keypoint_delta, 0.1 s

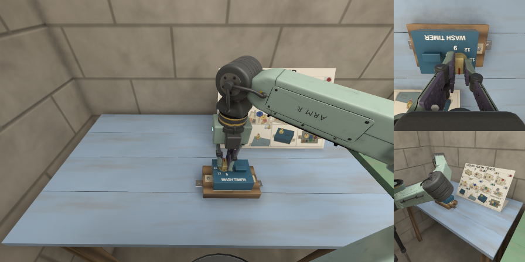R 80 371 299, 0 100 0, -100 0 1, 13. Base. Camera 478, 0 65 76, 100 0 0

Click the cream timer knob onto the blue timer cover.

R500498500487500500513500500 B500500500
